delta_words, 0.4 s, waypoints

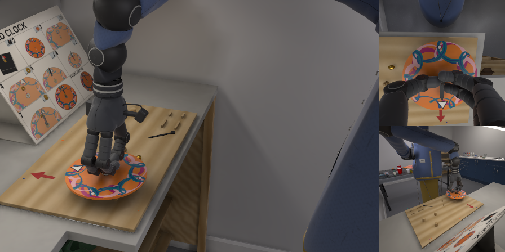R -159 562 808, -3 100 -7, -32 -8 -94, 0, tips 0 -14 159, 15 2 156, -15 14 162. Base. Camera 631, 2 49 87, 100 -3 0

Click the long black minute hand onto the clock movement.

R right 0 tipaway 0 open 13t500496500i500514504m500504499 B500500500
